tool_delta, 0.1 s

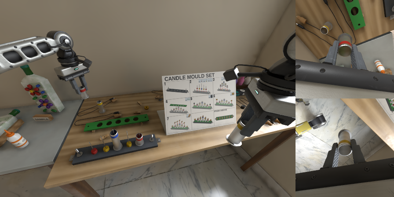R 271 230 190, 0 100 -1, 43 1 90, 29. L -320 254 432, 0 100 1, -43 1 -90, 29. Base. Camera 1245, 0 58 82, 100 0 0

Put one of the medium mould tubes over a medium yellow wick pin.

R500500500500500500490 L500501500500500500490 B500500569
